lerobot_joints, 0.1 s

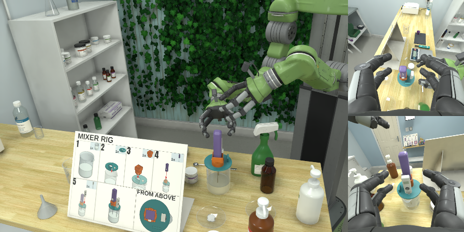R joints -1 9 44 62 67 -64 70, 742 -30 219, 74 64 -23, 62 -77 -14, 73, tips 19 -44 146, 18 44 146, -18 40 147, -18 -40 146. L joints -1 44 55 21 69 -96 77, 774 32 345, 52 -63 -57, -77 -64 -1, 61, tips 18 39 147, 18 -38 147, -18 -41 147, -18 41 147. Torso joints 736. Base. Camera 1424 572 769, -56 -69 -47, -75 66 -7
{"right_j1.pos": -1.1, "right_j2.pos": 8.6, "right_j3.pos": 44.2, "right_j4.pos": 62.2, "right_j5.pos": 67.1, "right_j6.pos": -63.6, "right_j7.pos": 69.8, "right_grip.pos": 58, "right_thumb_x.pos": 18.6, "right_thumb_y.pos": -44.1, "right_thumb_z.pos": 146.1, "right_index_x.pos": 18.4, "right_index_y.pos": 44.4, "right_index_z.pos": 146.3, "right_middle_x.pos": -18.4, "right_middle_y.pos": 39.7, "right_middle_z.pos": 146.8, "right_ring_x.pos": -18.4, "right_ring_y.pos": -39.8, "right_ring_z.pos": 146.4, "left_j1.pos": -0.6, "left_j2.pos": 44.3, "left_j3.pos": 55.2, "left_j4.pos": 21.3, "left_j5.pos": 68.8, "left_j6.pos": -96.5, "left_j7.pos": 77.1, "left_grip.pos": 49, "left_thumb_x.pos": 18.2, "left_thumb_y.pos": 38.8, "left_thumb_z.pos": 146.5, "left_index_x.pos": 18.4, "left_index_y.pos": -38.4, "left_index_z.pos": 146.6, "left_middle_x.pos": -18.4, "left_middle_y.pos": -41.3, "left_middle_z.pos": 146.6, "left_ring_x.pos": -18.4, "left_ring_y.pos": 41.3, "left_ring_z.pos": 146.6, "t1.pos": 735.6, "forward.pos": 0.0, "left.pos": 0.0, "turn_left.pos": 0.0}

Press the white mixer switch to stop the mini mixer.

{"right_j1.pos": 1.0, "right_j2.pos": 5.8, "right_j3.pos": 48.7, "right_j4.pos": 68.9, "right_j5.pos": 66.7, "right_j6.pos": -76.5, "right_j7.pos": 77.5, "right_grip.pos": 58, "right_thumb_x.pos": 18.6, "right_thumb_y.pos": -44.3, "right_thumb_z.pos": 146.1, "right_index_x.pos": 18.4, "right_index_y.pos": 44.2, "right_index_z.pos": 146.5, "right_middle_x.pos": -18.4, "right_middle_y.pos": 40.2, "right_middle_z.pos": 146.4, "right_ring_x.pos": -18.4, "right_ring_y.pos": -39.7, "right_ring_z.pos": 146.5, "left_j1.pos": 0.8, "left_j2.pos": 42.6, "left_j3.pos": 61.1, "left_j4.pos": 21.1, "left_j5.pos": 71.8, "left_j6.pos": -102.0, "left_j7.pos": 81.3, "left_grip.pos": 49, "left_thumb_x.pos": 18.2, "left_thumb_y.pos": 38.7, "left_thumb_z.pos": 146.9, "left_index_x.pos": 18.4, "left_index_y.pos": -38.5, "left_index_z.pos": 147.2, "left_middle_x.pos": -18.4, "left_middle_y.pos": -40.1, "left_middle_z.pos": 146.4, "left_ring_x.pos": -18.4, "left_ring_y.pos": 40.5, "left_ring_z.pos": 146.4, "t1.pos": 736.0, "forward.pos": -0.1, "left.pos": 0.0, "turn_left.pos": 0.0}
